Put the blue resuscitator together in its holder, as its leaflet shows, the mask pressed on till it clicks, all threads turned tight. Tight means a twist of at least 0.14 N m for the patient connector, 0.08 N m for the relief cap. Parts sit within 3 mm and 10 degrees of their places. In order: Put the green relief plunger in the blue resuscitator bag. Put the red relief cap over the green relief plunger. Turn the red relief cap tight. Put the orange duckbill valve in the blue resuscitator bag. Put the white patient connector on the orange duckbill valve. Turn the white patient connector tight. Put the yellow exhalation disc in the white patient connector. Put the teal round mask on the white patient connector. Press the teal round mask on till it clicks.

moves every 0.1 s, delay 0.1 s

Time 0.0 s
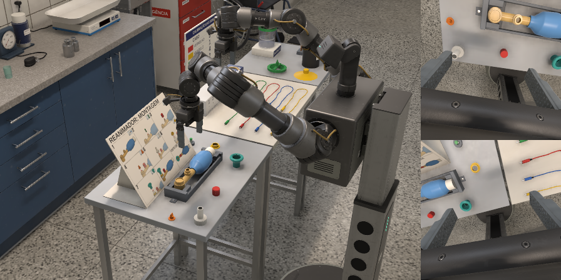C531 R516733777500600500549500587110e578677762 L482755670500600500549500587110e514678616

hold
R500498500 L500498500
R500494500e500494500 L500494500e500494500
R500487500e500487501 L500487500e500487500
R501480500e500479502 L501480500e500480500
R501475500e500477498 L501475500e501476500
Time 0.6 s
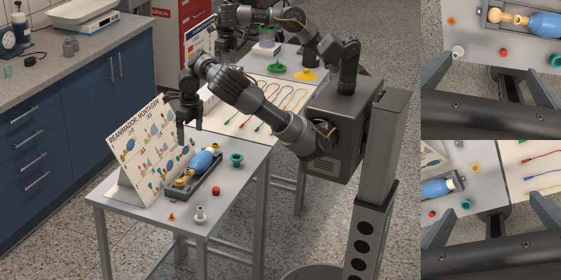C531 R515730777500600500549500587110e578675762 L482752670500600500549500587110e514675616

R501471500e500475494 L501471500e502474500
R500471500e500476494 L500472500e502475501
R500474500e500476496 L500474500e501476500
R500478500e500478500 L500478500e500478500
R500478500e499478500 L500478500e500478500
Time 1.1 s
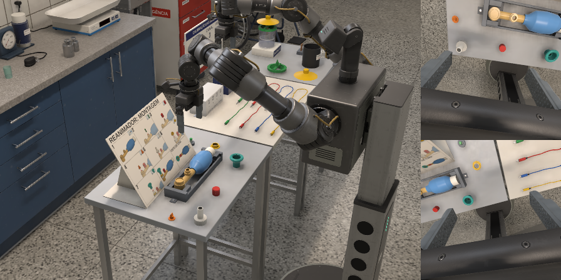C531 R516717777500600500549500587110e578663760 L483739670500600500549500587110e515664616

R500477501e499477500 L500477500e500477500
R500477500e500476501 L500477500e499477500
R500478500e500477502 L501477500e499477500
R500478500e500477501 L501478500e499477500
R500476501e500476500 L500476500e500476500
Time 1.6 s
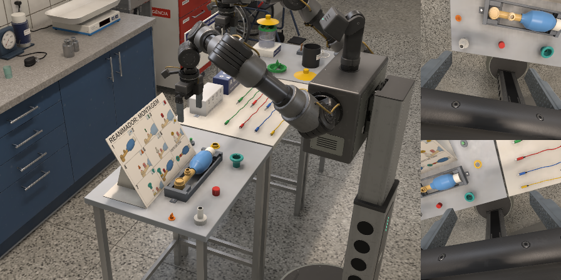C531 R516706777500600500549500587110e578653760 L483728670500600500549500587110e515653616

R501476500e500476499 L500476500e500476500
R501476500e500477500 L500476500e500477500
R500477500e500477500 L500477500e500477500
R500478500e500477501 L500478500e500477500
R500480500e500478504 L500481500e499478500
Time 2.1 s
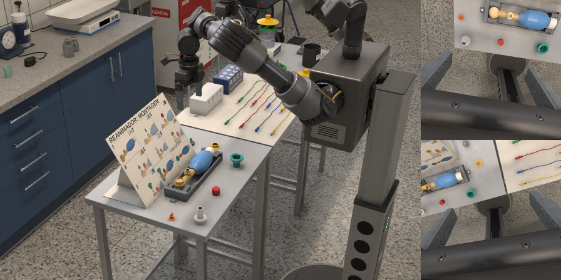C531 R516695777500600500549500587110e578641760 L482717670500600500549500587110e515641616

R500485500e500481507 L501485500e497482499
hold
hold
hold
hold
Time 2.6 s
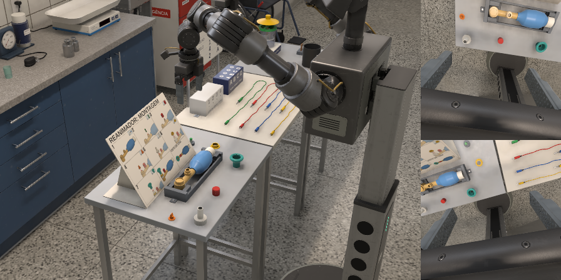C531 R516690777500600500549500587110e578634762 L483712670500600500549500587110e514635616

hold
hold
L500499501 B500500497
B500500486
B500500468
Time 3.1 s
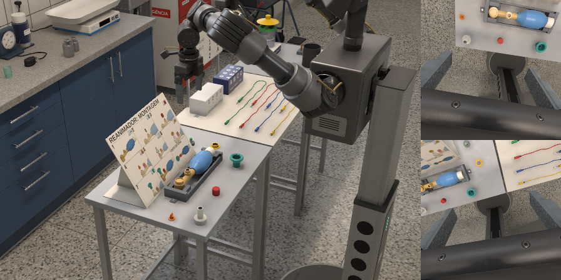C531 R516690777500600500550500587110e578634762 L482712671500600500550500587110e514635616

R501500503 B500500450
R503500505 L502499504 B500500438
L502499505 B500500434
B500500438
B500500448
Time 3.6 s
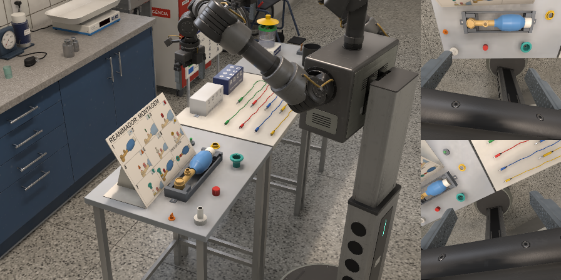C531 R537690798500600500565500576110e592634770 L483712700500600500565500576110e504635637

B500500466
R498499495 B500500484
R497499496 L498500495
hold
hold
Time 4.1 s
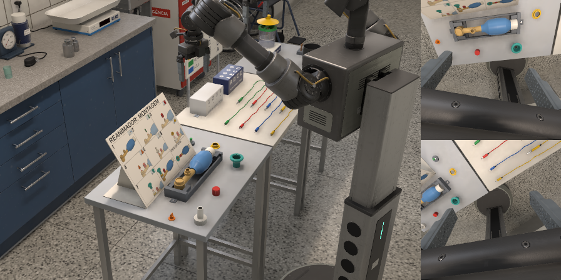C531 R547690805500600500571500570110e602634774 L485712712500600500571500570110e500635651

hold
hold
hold
R500500499
hold
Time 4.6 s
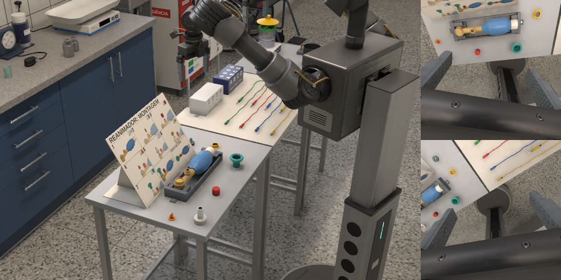C531 R547690805500600500571500570110e602634774 L485712712500600500571500570110e500635651

hold
hold
L503507507500503500460
L505516514500506500460
L506527522500509500460
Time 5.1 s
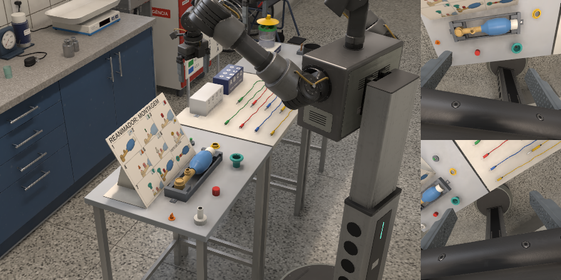C531 R546690805500600500571500570110e602634774 L485713713500600500573500569110e500635651

L507533528500511500460
L508540534500512500460
L510543537500512500460e488526539
L511545539501513500462
L512545539501513500500
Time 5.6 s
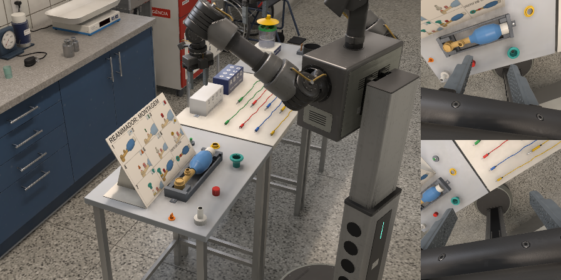C531 R546690805500600500571500570110e602634774 L489731727500600499584500554046e496643666

L511546539501513500500e495532543
L511545539500512500500e497536543
L511546538500512500500
L511546539501513500500
L510546538501513501500
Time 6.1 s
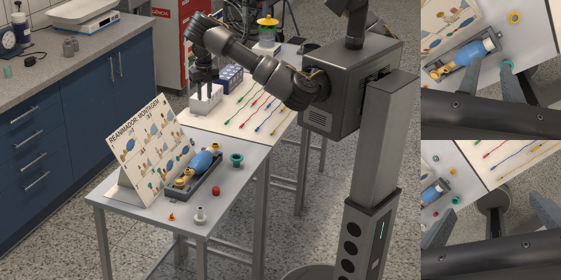C531 R546690805500600500571500570110e602634774 L494753746501600499594500535030e494659687

L510546538501513501500
L506547536501513501500
L501549534501513500500
L493552530500513500500e513547532
L485552523500512500500e510552525
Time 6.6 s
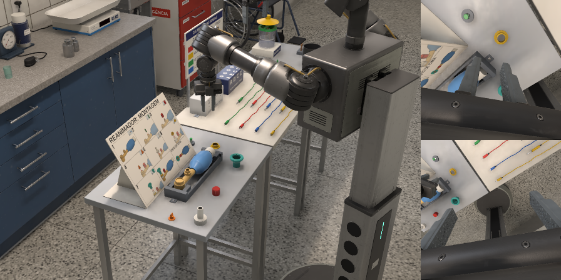C531 R546690805500600500571500570110e602634774 L497776763500600500599500514030e499676706

L477552516501512500500e509553518
L470551509501512501500e510552514
L467545503501513501500e510548513
L468537500501513501500e513544509
L473529498500511501500e516537509
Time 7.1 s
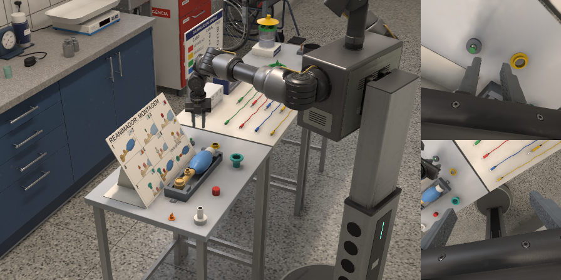C531 R546690805500600500571500570110e602634774 L485800769501600500600499493030e505701716

L480522498500508501500e515529509
L488511499e510516506
L494504500
L498500500
hold
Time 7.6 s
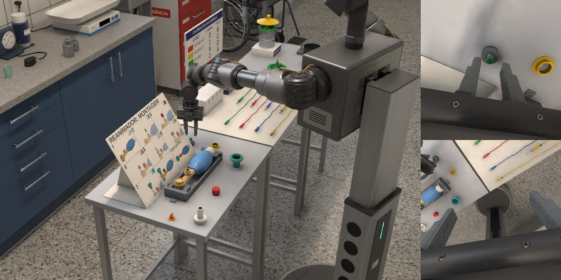C531 R546690805500600500571500570110e602634774 L479807769500600500599500484030e511713720

hold
L500507499
L500515498500500500489
L500518498
L499513499
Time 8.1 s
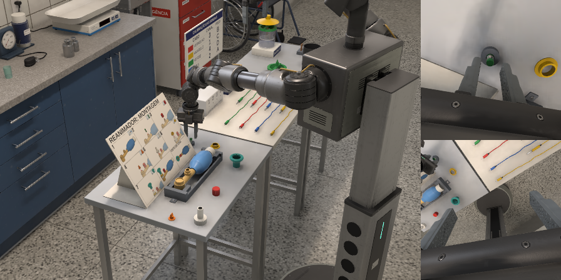C531 R546690805500600500571500570110e602634774 L479811768500600500599500484030e512715720

hold
L500502500
hold
L501500500500501500490
hold
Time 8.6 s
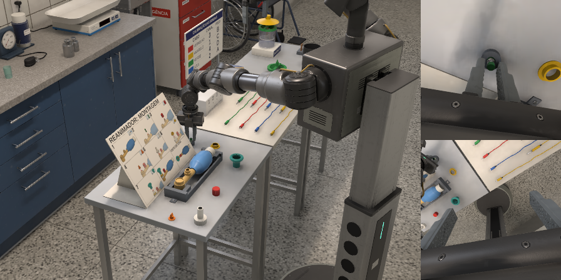C531 R546690805500600500571500570110e602634774 L478814768500600500599500484013e514719721

L500500500
hold
L500500500500500500497
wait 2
L500494500
L500486499500499500500
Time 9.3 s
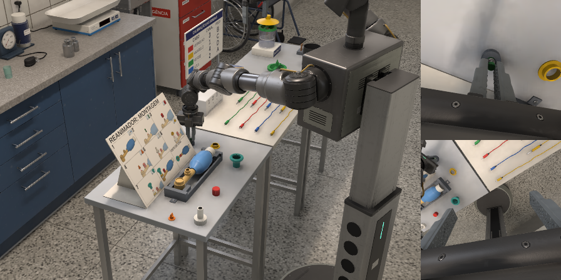C531 R546690805500600500571500570110e602634774 L478814768500600500599500483011e514719721

L501475497500497500500
L504467493500495500500
L510461483500492500500
L515460471500490500500
L519466458500489500500
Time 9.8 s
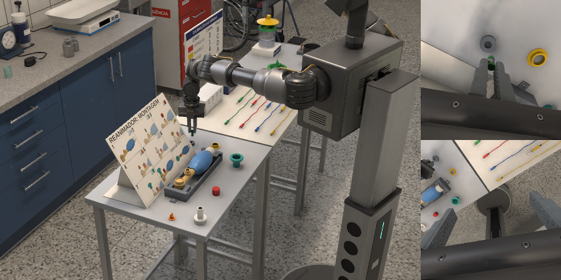C531 R546690805500600500571500570110e602634774 L481800764500600500600500491011e503707714

L519475450500489499500
L514484443500489499500
L506491440500489499500e471491441
L499495438499488499500
L494498439499488499500
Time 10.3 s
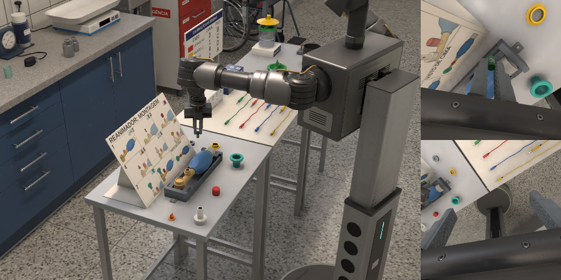C531 R546690805500600500571500570110e602634774 L487790739499600501600501509011e485697686

L491500438499488499500
L489501439499489499500
L488501438499489499500
L488500440500489499500e496498441
L489502445500488500500
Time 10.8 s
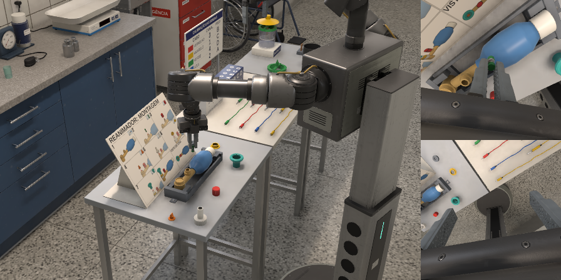C531 R546690805500600500571500570110e602634774 L482790710500600500596500528011e478697658

L491504454500489500500
L494509465499490500500
L495511477499493500500
L497509489499496500500
hold
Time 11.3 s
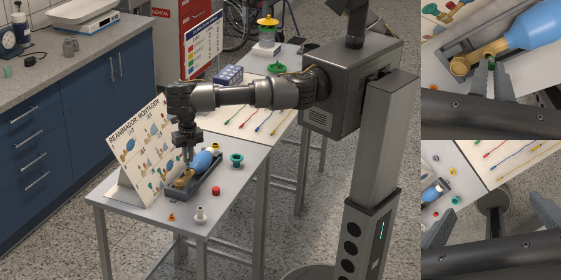C531 R546690805500600500571500570110e602634775 L478793692500600500591500542011e478698638

hold
L501499500
hold
L501502499
L501506498
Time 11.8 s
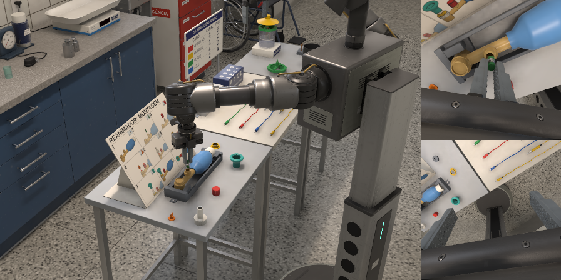C531 R546690805500600500571500570110e602634774 L478793692500600500590500543011e478698638

L501508497
L500509498
L500509499
L500510500
L500510500
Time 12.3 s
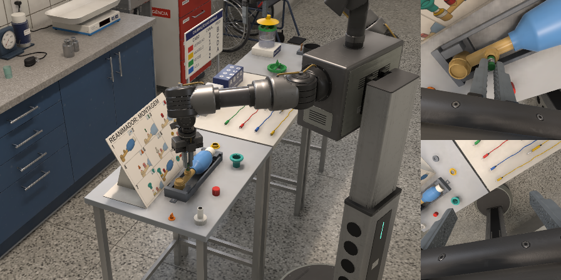C531 R546690805500600500571500570110e602634774 L478798691500600500590500543011e478700637

L500508500
L500505500500500500512
hold
hold
hold
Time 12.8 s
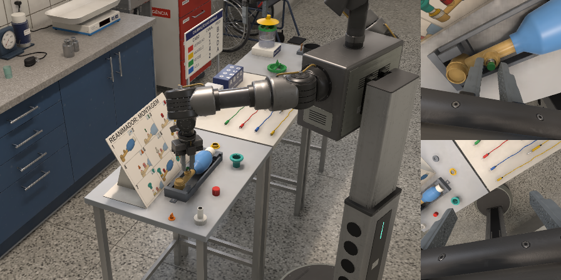C531 R546690805500600500571500570110e602634774 L478801691500600500590500543023e478702638

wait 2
L501492500
L502484499501499500522
L509479496501497500500
L518483491500495500500
L528497486499492500500e501499490
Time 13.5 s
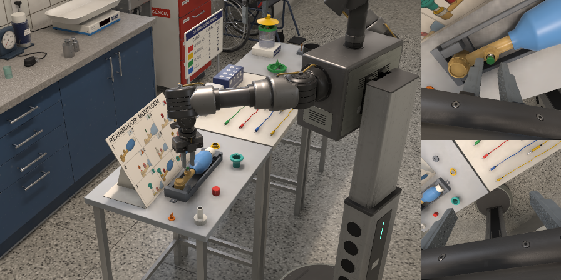C531 R546690805500600500571500570110e602634774 L479796690500600500590500544030e478700636

L534513482500489500500e502507490
L537524480500487499500e502512491
L537526480500487499500
L534524482500487499500
L531521484500488500500
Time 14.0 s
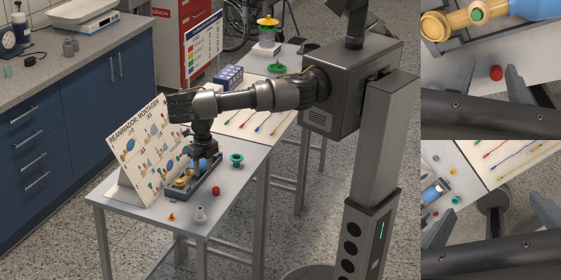C531 R546690805500600500571500570110e602634774 L495801682500600500581500559045e479703631

L524516488500490500500
L519512490500492500500
L510507495
L504503498500498500500
hold
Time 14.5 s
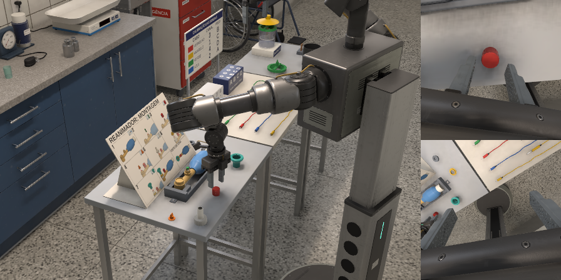C531 R546690805500600500571500570110e602634774 L506808677500600500570500571045e480709630

hold
L500506500
L500512499
L500518499
L500518499500500500491
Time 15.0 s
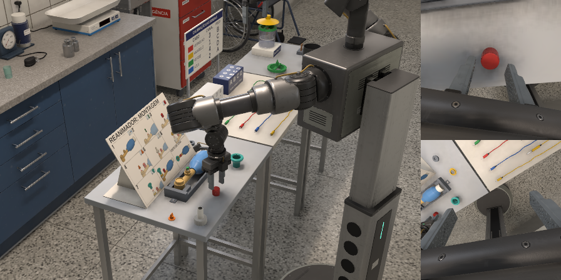C531 R546690805500600500571500570110e602634774 L506811677500600500570500571045e480711631

L500516499
L500511500
hold
hold
hold
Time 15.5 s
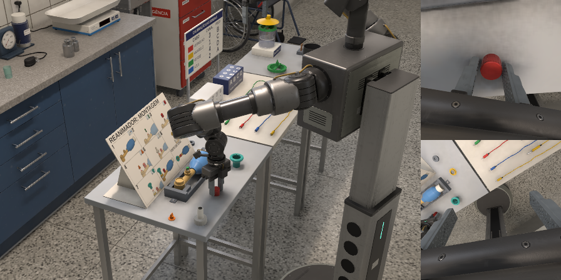C531 R546690805500600500571500570110e602634774 L505817676500600500570500571036e480715631

L500500500500500500487
hold
hold
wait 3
L500494501
L498487502
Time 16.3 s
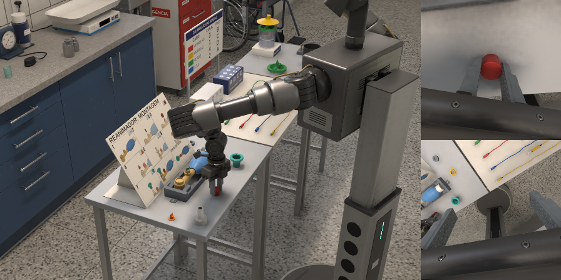C531 R546690805500600500571500570110e602634774 L505817676500600500570500571028e480715631

L491478505501497500500
L484473508500494500500e497480499
L475466513500491500500e497476501
L467462517499489500500e496473503
L462459520500488500500
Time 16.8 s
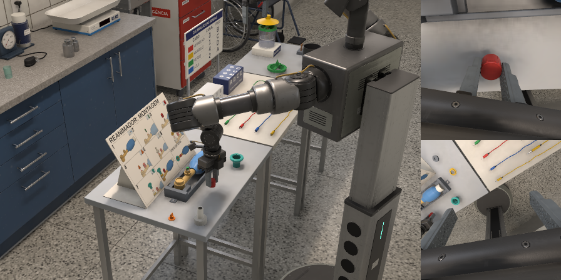C531 R546690805500600500571500570110e602634774 L500807679500600500565500576028e480708630

L462461521500487500500
L463469521500487500500
L466480520499488500500
L474496516499489500500
L484508511500492501500
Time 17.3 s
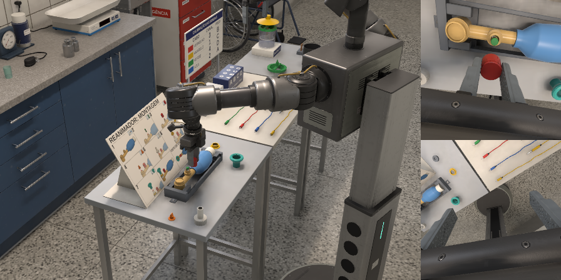C531 R546690805500600500571500570110e602634774 L482791689501600500548500588028e478698633

L493511504
hold
L500500500500499500500
hold
L500499500500500500500
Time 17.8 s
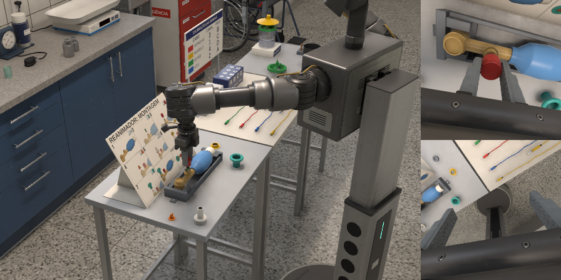C531 R546690805500600500571500570110e602634774 L478793691500600500542500591028e478700636

L500502500500500500500
L500505500500498500500
L501508500500496500500
L501511500500495500500
L501513500500495500500
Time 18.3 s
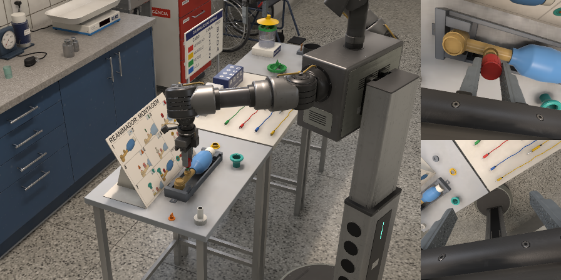C531 R546690805500600500571500570110e602634774 L478795692500600500539500592028e478700637

L500513500500495500500
L500510500500496500500e500503501
L500507499e500502501
L501505499e500501501
Le500501500
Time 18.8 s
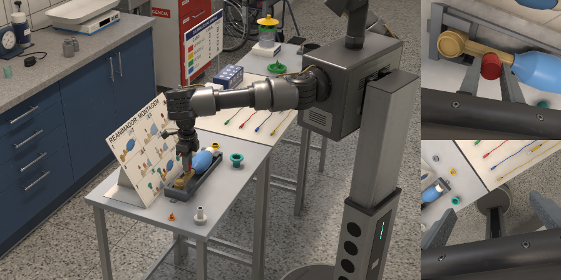C531 R546690805500600500571500570110e602634774 L478799692500600500533500594028e478703638

hold
hold
hold
L501503499
L501500499
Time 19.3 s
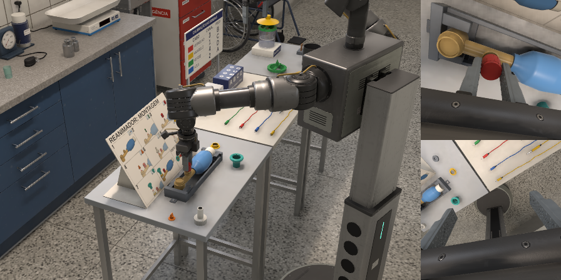C531 R546690805500600500571500570110e602634774 L478800692500600500533500595028e478702638

L501499499
L500498499
hold
hold
hold
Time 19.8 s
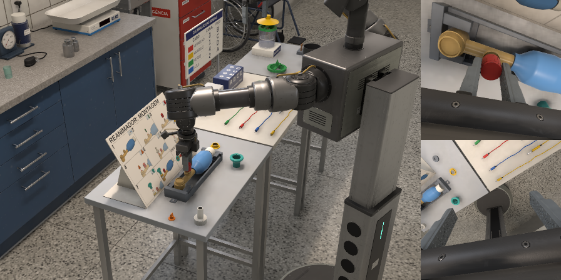C531 R546690805500600500571500570110e602634774 L478799691500600500533500594028e478702638

L500499501
hold
hold
L500501500
L501502500
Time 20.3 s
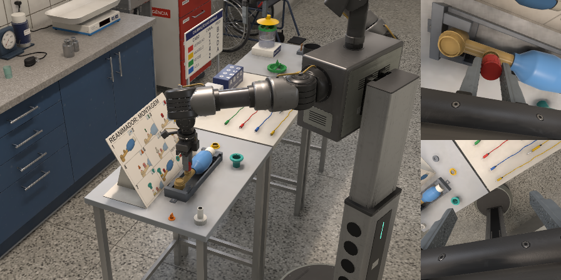C531 R546690805500600500571500570110e602634774 L478799692500600500533500594028e478702638

L501503500
L500503500
L500503500
L500504500
hold
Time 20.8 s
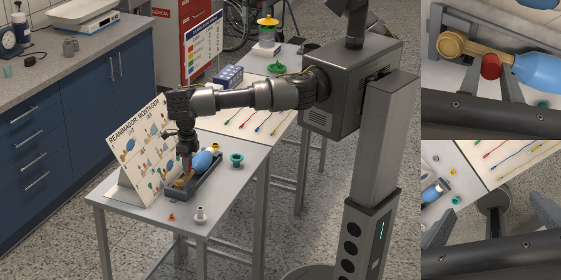C531 R546690805500600500571500570110e602634774 L478800692500600500533500594028e478703638

hold
L500502500500500500500
hold
hold
L500502500500525500500
L500502500500549500500
